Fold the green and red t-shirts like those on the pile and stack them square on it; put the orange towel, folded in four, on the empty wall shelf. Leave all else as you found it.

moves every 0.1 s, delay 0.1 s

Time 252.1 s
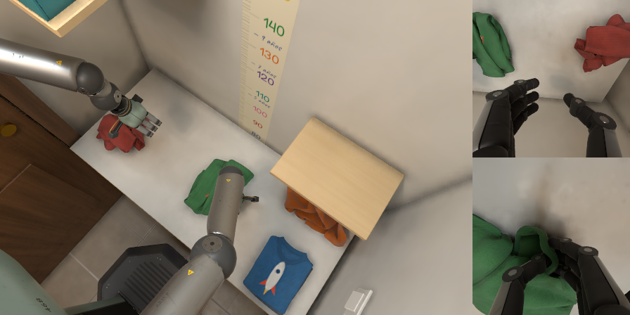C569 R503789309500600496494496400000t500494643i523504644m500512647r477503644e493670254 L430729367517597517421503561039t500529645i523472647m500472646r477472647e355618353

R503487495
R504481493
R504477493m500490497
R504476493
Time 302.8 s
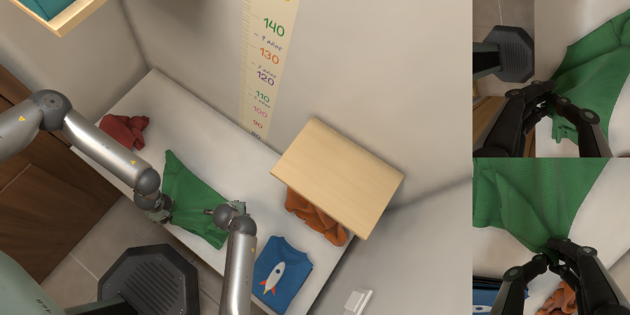C569 R508776297516597520504479598000t500496642i523502644m500512648r477501644e501695205 L443771299500600500562500579000t500505642i523497644m500487647r477497644e394660337

R500499499e477516496
Re476515496
Re476514497
Re476513498
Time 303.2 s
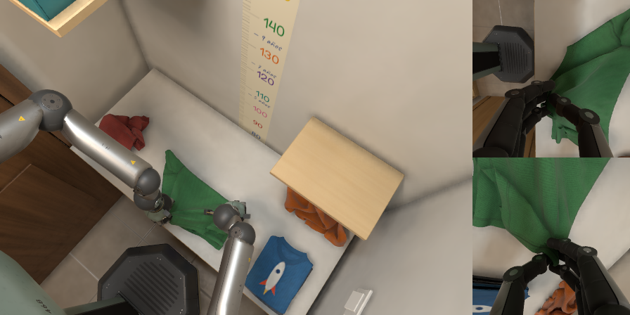C569 R508776297516597520504479598000t500496642i523502644m500512648r477501644e490702203 L443771299500600500562500579000t500505642i523497644m500487647r477497644e394660337

R499499499e477511499
Re478510499
Re479509500
R499498499e480507500 L499498500
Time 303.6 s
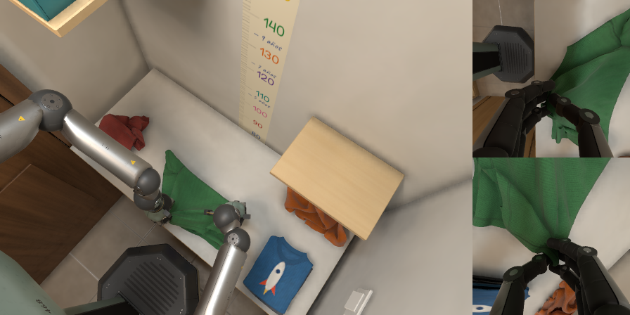C569 R508776297515597521504479598000t500496642i523502644m500512648r477501644e480707201 L443771299500600500562500579000t500505642i523497644m500487647r477497644e394660337

R496492497500501499500e485505498 L498494502501500499500
R492485495501502499500 L497489504502500498500
R489476492502503499500 L495482508503500497500
R485470490502504500500 L493477510504500497500
